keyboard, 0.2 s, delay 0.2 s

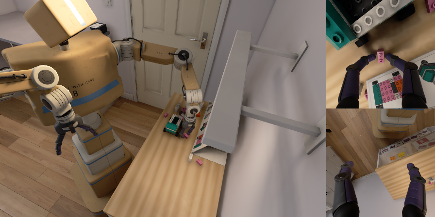R -316 617 423, 0 100 0, 77 0 64, 126, tips 0 -74 146, 0 74 147. L 180 858 662, 0 100 0, 80 0 60, 23, tips 0 20 146, 0 -19 147. Base. Camera 1660, 3 70 72, 100 -5 0

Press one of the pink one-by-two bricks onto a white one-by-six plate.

L> x14 thumb 0 -3 0 index 0 3 0
